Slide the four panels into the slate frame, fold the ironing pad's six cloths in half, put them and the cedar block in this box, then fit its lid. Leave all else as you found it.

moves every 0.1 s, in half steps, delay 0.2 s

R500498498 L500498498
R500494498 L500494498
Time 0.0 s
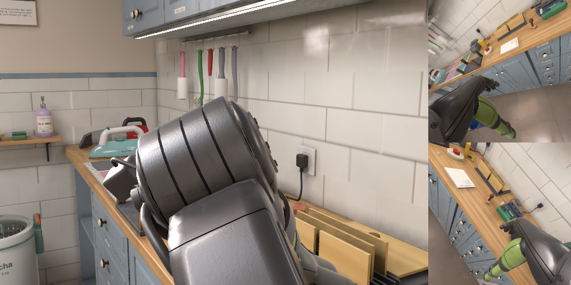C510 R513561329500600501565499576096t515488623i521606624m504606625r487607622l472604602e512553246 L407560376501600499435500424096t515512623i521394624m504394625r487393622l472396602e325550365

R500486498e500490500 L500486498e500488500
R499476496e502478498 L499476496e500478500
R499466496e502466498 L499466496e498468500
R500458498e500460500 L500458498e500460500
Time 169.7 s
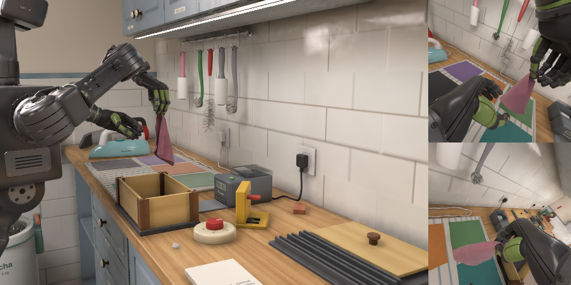C510 R451534615509599496592490463000t516545622i520557625m504557624r488553622l472555610e435493551 L428553616578556472467500406045t515483624i521424626m504424625r487423622l473421609e319540645

R500498498500494500500 L493496505505504503500
R498498498502488500500 L490494512507508505500
R498498498502484500500e517500491 L485494519509512505500
R498496500500480500500 L479492524511514506500
R498498500500476500500e521502491 L478492526513516508500
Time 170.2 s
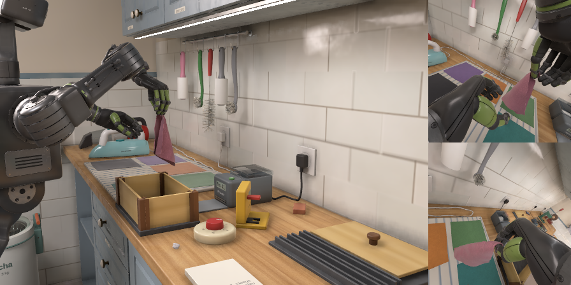C510 R450534615510599497594490469000t516545622i520557625m504557624r488553622l472555610e437492549 L427552619575559471462502407045t515483624i521424626m504424625r487423622l473421609e314537645

R496498501502474500500 L478492528513518508500
R498498502502474502500 L476492530514518510500
R496496503500476502500 L476492528514518510500
R495496505500476500500 L476492528513518508500
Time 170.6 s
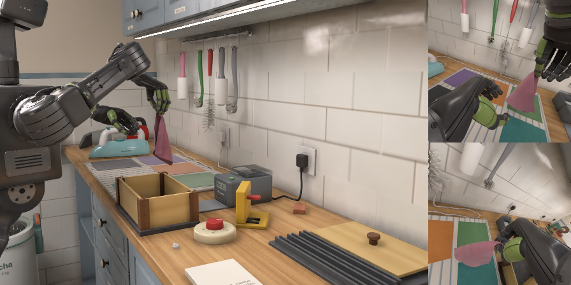C510 R450534616510599499599490486000t516545622i520557625m504557624r488553622l472555610e442492546 L421551625568566468451508413045t515483624i521424626m504424625r487423622l473421609e303533642

R495498507502474500500 L476492528513518508500
R493498507502474500500 L476490528513518508500
R491498507502474500500 L476490528513518508500
R491498509502474500500 L476490530515518508500
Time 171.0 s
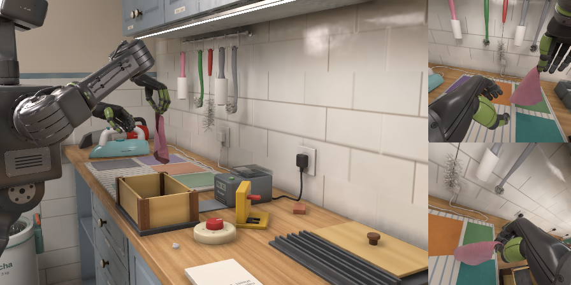C510 R449534619510599501599490508000t516545621i520557625m504557624r488553622l472555610e445490543 L415550633558575466437514423045t515483624i521424626m504424625r487423622l473421609e296530639

R491498509500474500500i500489496 L478492528516518510500
R493498509500476500500e512512498 L478492528514516510500
R493498509502476498500e518520499 L476490528513518508500
R493498509502474500500e516516497 L476492528515518508500
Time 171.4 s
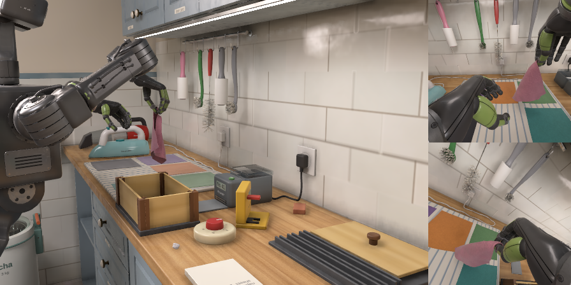C510 R447534621510599503596490525000t517545621i521557625m504557624r488553622l472555610e447491542 L410549639549581467428517432045t515483624i521424626m504424625r487423622l473421609e293528638

R491498507502474500500 L478494530515518508500
R491498507502476500500 L479496532514518510500t500498500i500501500m500501500r500501500l500501500
R491498509502476500500 L481498535514518510500t500499500
R493498509502474500500 L484502539513518508500r500502500l500502500
